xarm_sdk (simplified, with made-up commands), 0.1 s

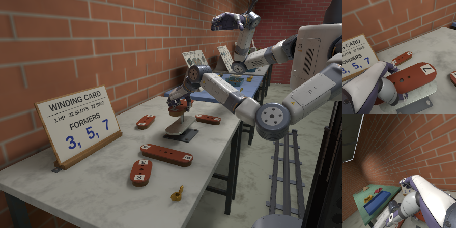R 425 -104 495, 21 91 -36, 96 -12 26, 96, tips 15 -12 123, 21 106 124, 4 106 125, -13 107 122, -28 104 102. L 622 -44 134, -10 -32 -94, -93 36 -2, 50, tips 16 -14 124, 24 -80 125, 6 -79 125, -10 -43 56, -22 -42 51. Base. Camera 616 943 449, 5 -94 -33, -100 -5 0
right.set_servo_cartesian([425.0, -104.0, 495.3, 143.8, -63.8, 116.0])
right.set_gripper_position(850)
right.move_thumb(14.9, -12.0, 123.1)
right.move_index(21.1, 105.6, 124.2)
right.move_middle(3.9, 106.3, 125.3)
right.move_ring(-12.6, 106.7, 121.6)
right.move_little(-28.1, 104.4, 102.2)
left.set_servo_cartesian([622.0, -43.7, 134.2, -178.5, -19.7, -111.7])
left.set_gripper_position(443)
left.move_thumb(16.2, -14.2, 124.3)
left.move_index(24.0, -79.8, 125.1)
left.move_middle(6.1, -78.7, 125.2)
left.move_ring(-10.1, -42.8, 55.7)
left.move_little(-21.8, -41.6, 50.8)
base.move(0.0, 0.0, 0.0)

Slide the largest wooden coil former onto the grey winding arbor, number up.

right.set_servo_cartesian([424.7, -104.0, 495.4, 143.8, -63.9, 115.9])
left.set_servo_cartesian([622.0, -43.7, 130.2, -178.5, -19.7, -111.7])
left.set_gripper_position(312)
left.move_thumb(18.0, -35.0, 121.2)
left.move_index(24.4, -71.7, 124.4)
left.move_middle(6.3, -68.4, 123.0)
left.move_ring(-10.2, -42.7, 55.6)
left.move_little(-21.4, -41.5, 50.9)
base.move(-0.1, -0.2, 0.0)
